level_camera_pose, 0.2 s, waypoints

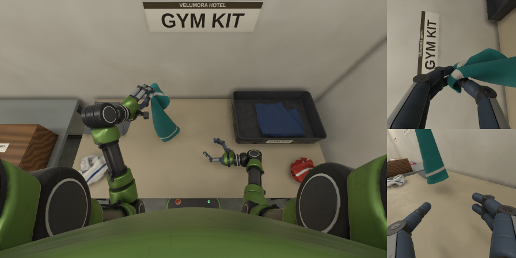R 99 878 312, -74 26 62, 64 0 77, 78, tips 0 -48 146, 12 47 147, -12 47 147. L -179 535 433, 48 17 86, -8 98 -15, 0, tips 0 9 144, 12 -4 146, -12 -5 147. Base. Head 0 64. Camera 1028, 0 90 44, 100 0 0
R525720328426526562564500577078t500500500i500500500m500500500 L455634358548517586492598485000t500500500i500500500m500500500 B500500500 E500500

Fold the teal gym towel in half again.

L446635358531518594495598483000t500471481i500524486m500526485
